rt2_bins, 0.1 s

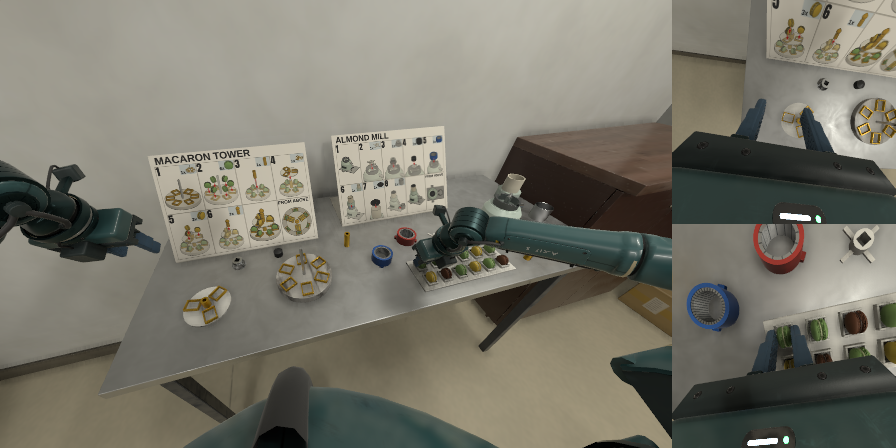R 483 -319 31, 40 3 -92, 10 -100 1, 20. L 478 315 192, 47 -1 -88, -1 -100 0, 49. Base. Camera 114 -14 504, 76 -13 -63, -17 -99 0

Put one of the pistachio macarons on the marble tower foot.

0 128 128 132 128 128 128 210 128 128 128 128 128 128 141 128 128 128
